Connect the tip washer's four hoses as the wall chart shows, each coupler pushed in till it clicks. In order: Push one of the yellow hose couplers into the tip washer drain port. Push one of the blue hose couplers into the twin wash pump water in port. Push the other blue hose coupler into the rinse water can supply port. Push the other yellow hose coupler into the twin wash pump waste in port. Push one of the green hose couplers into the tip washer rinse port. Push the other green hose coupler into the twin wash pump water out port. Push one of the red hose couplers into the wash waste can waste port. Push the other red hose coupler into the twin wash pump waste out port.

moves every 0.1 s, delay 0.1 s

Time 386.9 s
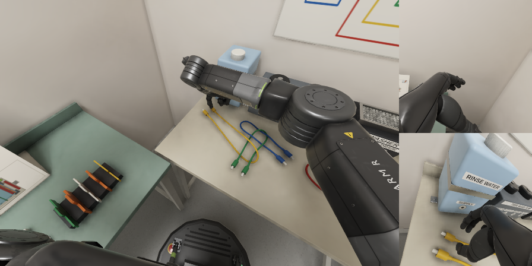C553 R518605367496600509588500547029t515525624i524568625m506569625r490540566l478539560e557551298 L441502330523564573593507464096t515512623i521394624m504394625r487393622l472396602e389493246 E512546

hold
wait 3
R501498498
hold
hold
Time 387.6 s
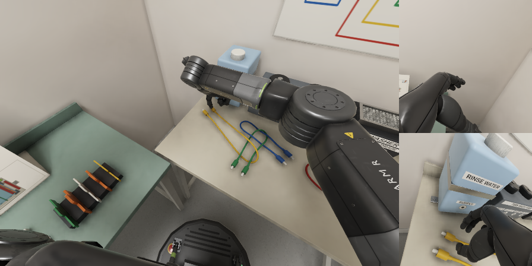C553 R518604367496600509588500547029t515525624i524568625m506569625r490540566l478539560e557551298 L441502330523564573593507464096t515512623i521394624m504394625r487393622l472396602e389493246 E512546

R501498499
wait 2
R501503500500499500500
R502508502500497500500
R502514504499496500500
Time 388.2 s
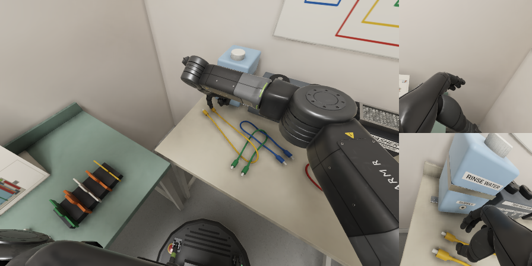C553 R518606367495600508587500549029t515525624i524568625m506569625r490540566l478539560e557552298 L441502330523564573593507464096t515512623i521394624m504394625r487393622l472396602e389493247 E512546

R502517505499495500500
R501518503499496500500
R500517501
R500513501
